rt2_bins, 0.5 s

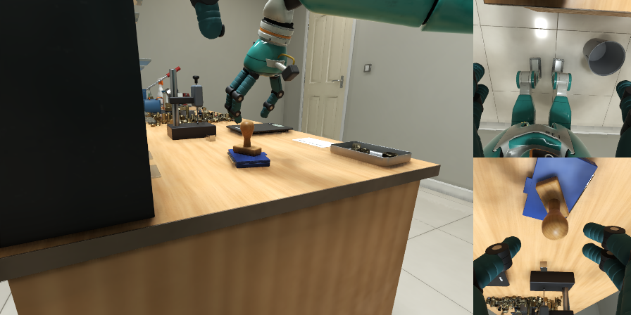R 649 -290 109, 42 7 -91, -18 98 -1, 62, tips 0 -40 145, 12 39 147, -12 39 147. L 371 -32 210, 0 0 -100, 0 -100 0, 126, tips 0 75 145, 12 -74 147, -12 -74 147. Camera 174 -39 156, 88 -40 -27, -41 -91 0

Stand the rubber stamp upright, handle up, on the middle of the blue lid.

0 124 128 190 128 128 128 122 128 128 128 128 128 128 128 128 128 128 128 128 128 128 128 0 128 128 128 128 128 128 128 128 128
